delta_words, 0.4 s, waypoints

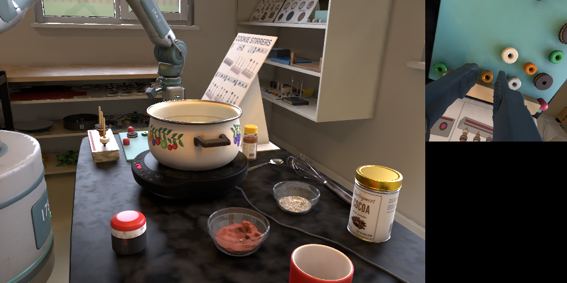R -128 344 1129, -1 100 4, -42 -4 91, 29. Base. Camera 397, 1 32 95, 100 -2 0

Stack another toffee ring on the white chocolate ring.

R right 1 down 28 B500500500
